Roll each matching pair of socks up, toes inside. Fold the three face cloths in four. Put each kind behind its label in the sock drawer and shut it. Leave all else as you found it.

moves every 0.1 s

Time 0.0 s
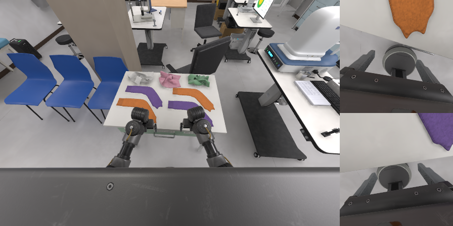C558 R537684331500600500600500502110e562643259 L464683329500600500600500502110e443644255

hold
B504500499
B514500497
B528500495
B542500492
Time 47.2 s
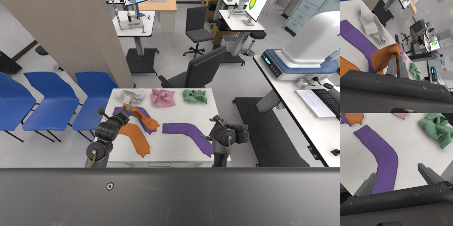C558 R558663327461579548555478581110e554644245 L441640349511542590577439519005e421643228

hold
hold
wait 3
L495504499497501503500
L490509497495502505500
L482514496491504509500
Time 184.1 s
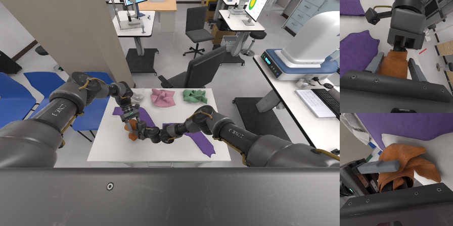C558 R437676334418539541506578438007e543608311 L449674326537563432443457430066e420580326

L499500499500500500497
hold
L500500500500500500497
hold
L501500500500500500497
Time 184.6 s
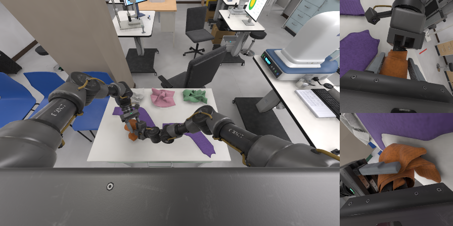C558 R437676334418539541506578438007e543608311 L449674326537563432444457430060e419580326

hold
L500499500500500500497
hold
L500500500500500500497
hold
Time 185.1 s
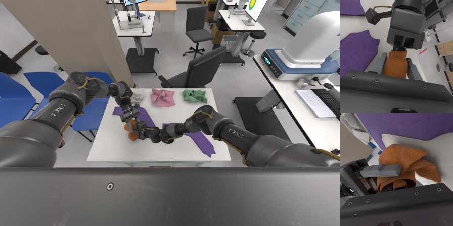C558 R437676334418539541506578438007e543608311 L449674326537563432444457430051e419580326

L500500500500500500497
hold
L500499500500500500497
hold
L500500499500500500497
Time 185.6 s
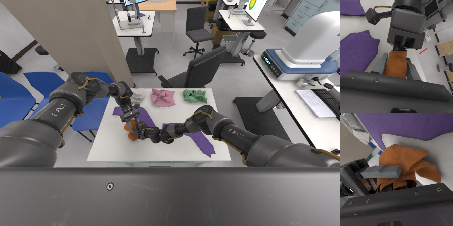C558 R437676334418539541506578438007e543608311 L449674326537563432443457430045e420580326

hold
L500500500500500500497
hold
hold
hold
R501499499
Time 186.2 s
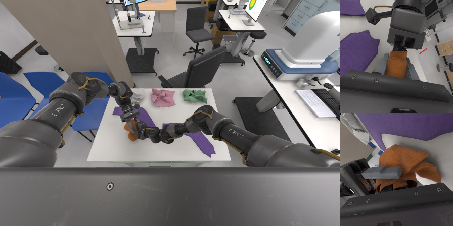C558 R437676334418539541506578438007e543608311 L449674326537563432443457430040e420580326

R502499499
R503498498
R504498497
R505497497
R506497497
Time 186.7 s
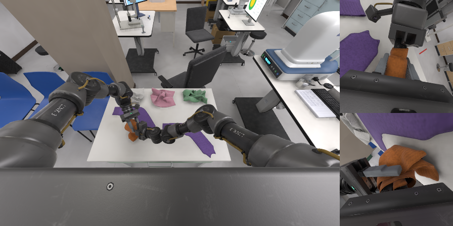C558 R439675333418540541507578438007e545608311 L449674326537563432443457430040e420580326

R506497497
R506497497
R506497497
R506497497
R506497497
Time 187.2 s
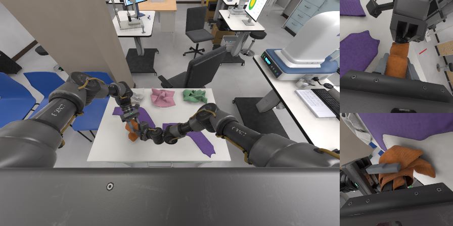C558 R441674332418540541507578438007e547607313 L450674326537563432443457430040e420580326

R504497498
R503498498
hold
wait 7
R501499500500500500507
hold
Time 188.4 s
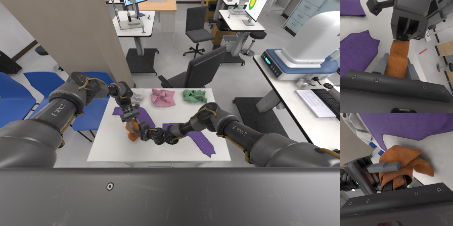C558 R442674331418540541507578438007e548607313 L449674326537563432443457430040e420580326

hold
hold
L500500499500500500497
L500500499500500500496
hold
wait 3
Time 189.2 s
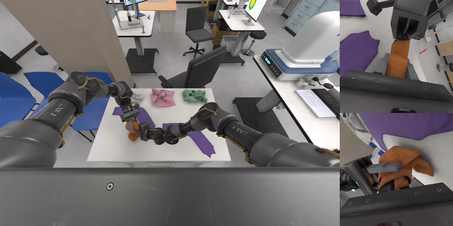C558 R442674331418540541507578438013e548607314 L449673326537563432443457430038e419580326

R500499500501500501496 L500501500500500500509
hold
R500499500500500500500
L500500499
hold
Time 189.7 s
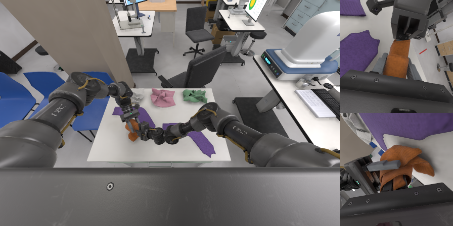C558 R442674331418539541507578438009e548607314 L449674326537563432443457430047e420580326

hold
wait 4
R501500500499501501500
R501500499497502502500
R501500499495503503500
R501499499494503503500
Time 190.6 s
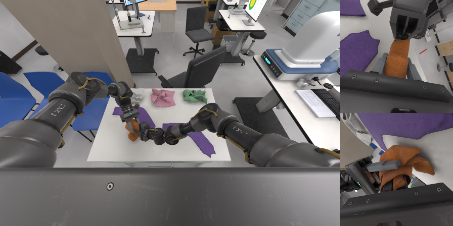C558 R443674331418539542503576435009e549608313 L449674326537563432443457430047e419580326

R501499499493503503500
R501499499493503503500
R502500499493504504500
R502500499493504504500
R502499498492503504500
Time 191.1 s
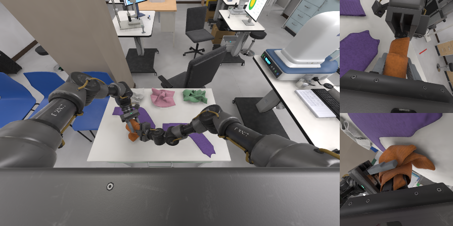C558 R443673331418539542495568427009e551610312 L449674326537563432443457430047e419580326

R503499499492503504500
R504499499493504504500
R503498498493504504500
R503498498493503503500
R504498498493503503500
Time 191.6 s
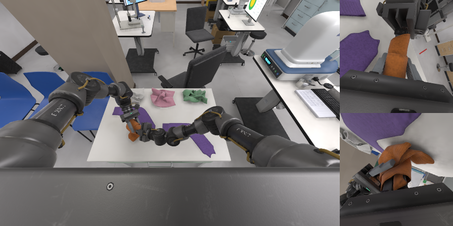C558 R444673330418540541487557419009e554611312 L449674326537563432443457430047e419580326

R505498498493504504500
R505498497493504504500
R504498498494503503500
R503498499496502502500
R502499499
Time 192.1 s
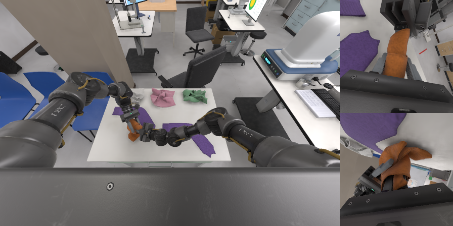C558 R446672329418540542480548415009e557612311 L449674326537563432443457430047e419580326

hold
hold
hold
R499500500 L500500500500500501496
R498501501502499499500
R496502502504498498500
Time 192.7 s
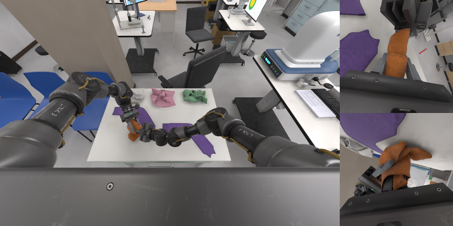C558 R446672329418540542480549415008e557612311 L449674326536563432444456430045e420580326

R495502503505497497500
R494502503506497497500
R493503504506497497500
R493503504506498497500 L501499499
R493503504506498497500
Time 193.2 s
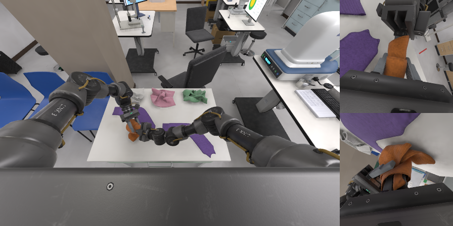C558 R443673330418539542487558420009e553611311 L449674326536563432444456430044e420580326

R493503503506497497500
R493503504506497497500
R494503504506497497500 L501500500500500499497
R494503503506497497500 L500500500500500499496
R494503503506497497500 L500500499500500500509
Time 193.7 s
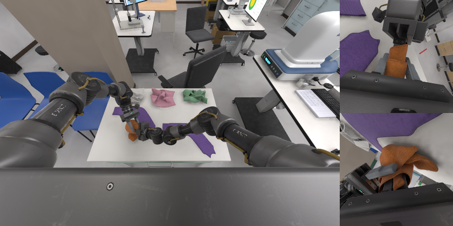C558 R440675332418539541494567426009e549611311 L449674326537563432443457430041e420580326

R494503503506498496500
R495503503505498497500
R497501502503498498500
hold
R500500500
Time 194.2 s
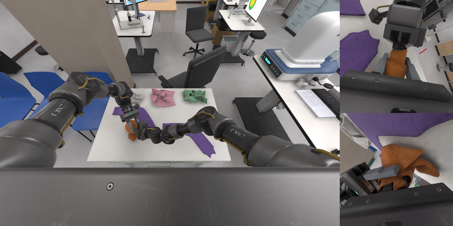C558 R438676333418540541499571430009e546610310 L449674326537563432444457430043e419580326

R500500500
hold
R500500500
L500500500500500500513
L500499501
R500500500501500500500 L500498501500500500514
R500500500503499499500 L500497501
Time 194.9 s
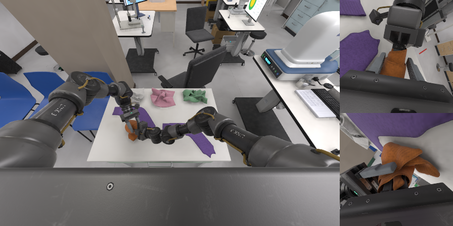C558 R438676333418539542499572430009e546610310 L449673326537563432444457430057e420580326

R500500499504498498500 L500497500499499499500
R500499500505498497500 L501497499
R500499500505498497500 L502497499499499498500
R500499500505497497500 L504497499
R500500499505497497500 L505497499499499498497
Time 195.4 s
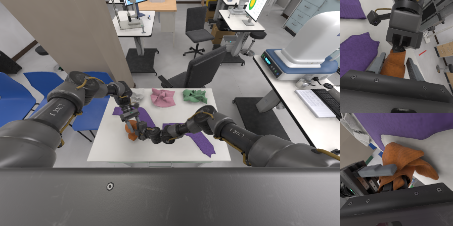C558 R438676333418540542505577436009e545609311 L450672326539561431444457429057e419579326

R500500500505497498500 L506496497
R500500500505498498500 L506496497499500499500
R500500500505498498500 L505497497499500499500
L504498497
L503499498
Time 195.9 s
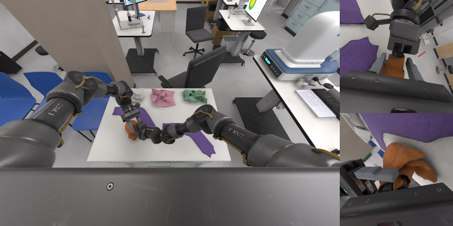C558 R438676333418539542509581442009e544608311 L452671325540560431443457430054e418579326

hold
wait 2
L500500500500500500497
hold
hold
L500500500500500500497
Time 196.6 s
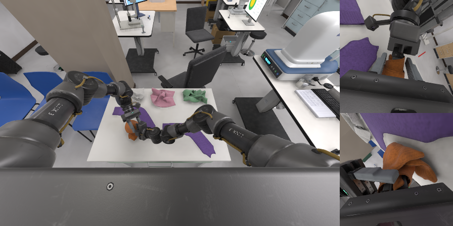C558 R438676333418539542509581442009e544608311 L453670325541560431443457430051e418579326

hold
L500500500500500500497
hold
L500500500500500500497
hold
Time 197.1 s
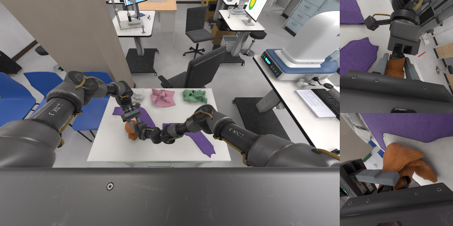C558 R438676333418539542509581442009e544608311 L453671325541560431443457430042e418579326

L500500499500500500497
hold
L500500500500500500497
hold
L500499500500500500497
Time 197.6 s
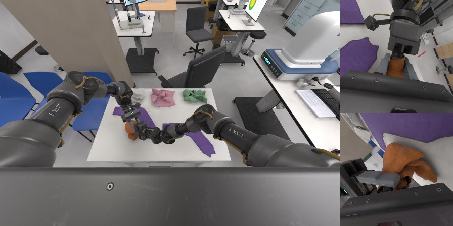C558 R438676333418539542509581442009e544608311 L453671325541560431443457430036e418579326

hold
L500499500500500500497
L500500500
L500500500500500500497
hold
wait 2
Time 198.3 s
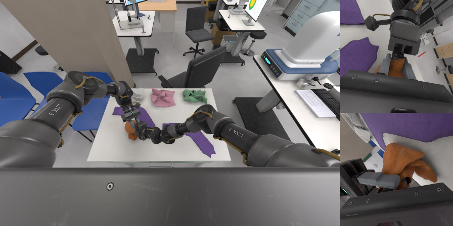C558 R438676333418539542509581442009e544608311 L453671325541559431443457430029e418579326

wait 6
R501499499
R502499499
R504498498
R505498498
R505497498
R505497497
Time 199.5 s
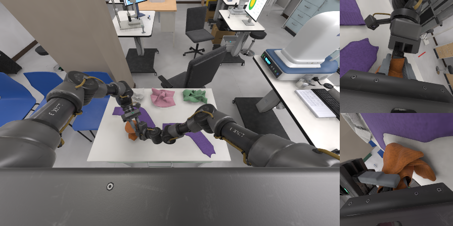C558 R439675332418539542510581442009e545607312 L453670325541559430443457430029e418579326

R506497497
R506497497
R506497497
R506496497
R506497497
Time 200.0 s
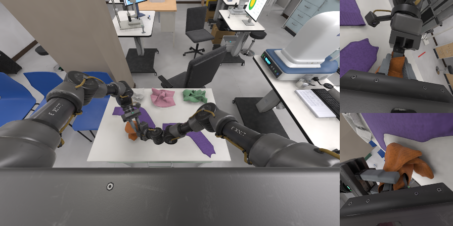C558 R441675332418540541510581442009e547607313 L453670325541559430443457430030e418579326

hold
R503498498 L497501500500500501496
L497501501500500501509
L497501501
L497501501501499500509
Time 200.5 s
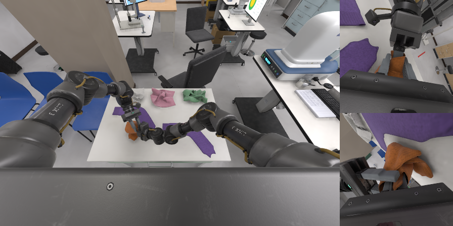C558 R442674331418540541510581442009e547607313 L453670325540559430443457430030e419579326

hold
hold
L497501500500500501500
hold
L498501501
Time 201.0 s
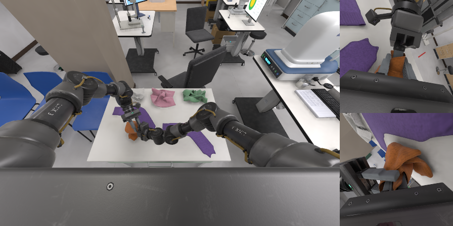C558 R442674331418539541510581442009e547607313 L453670325541559431443457430030e418579326

hold
R503498498
R505497497
R508496496
R511494494
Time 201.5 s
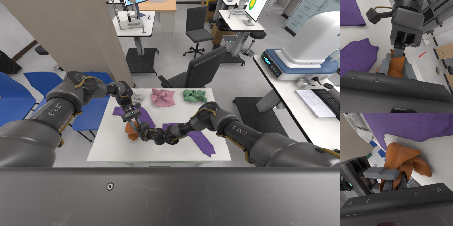C558 R443674331418540542510581442009e549606314 L454670325541559431443457430031e418579326

R513493493
R513493493
R512493493
R513493493
R513493493
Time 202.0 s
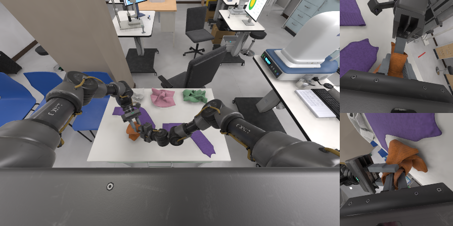C558 R448671328418540542510581442009e553605316 L454670325541559431443457430030e418579326

R513493493
R513494493
R513494493
R512494493
R511494494e507495504 L499500500500500500509
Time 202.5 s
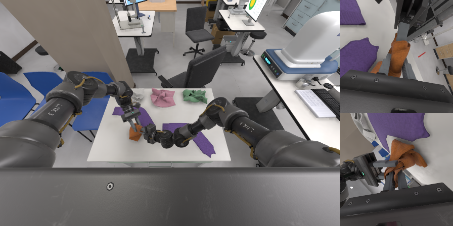C558 R454668325418539542510581442009e559604318 L453670325541559431444457430029e418579326

R511494494e503493505 L499500500500500500509
R511494494e501491506
R509495494e500492505 L500500500500500500497
R507496496e499494504 L500500500500500500509
R504498497 L500500500500500500497
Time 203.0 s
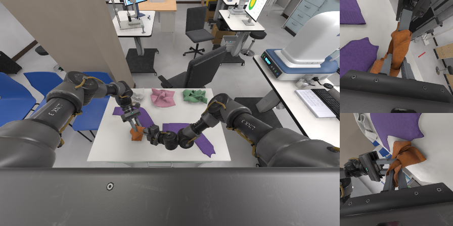C558 R459666322418539542509581442009e559600321 L453671325541559431444457430025e418579326

hold
R501499500
L500500500501500500497
hold
hold
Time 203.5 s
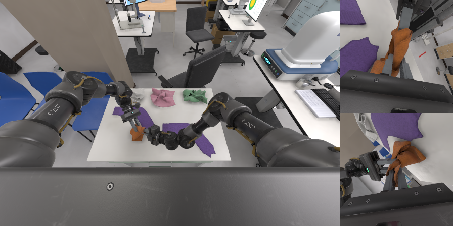C558 R460666322418539542509581442009e560599321 L453670325541560431444457429019e417579326

hold
hold
hold
R500500500
R499500500
hold
R499500500
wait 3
R500500500500500500495 L500500500500500500540
L500500500500500500540
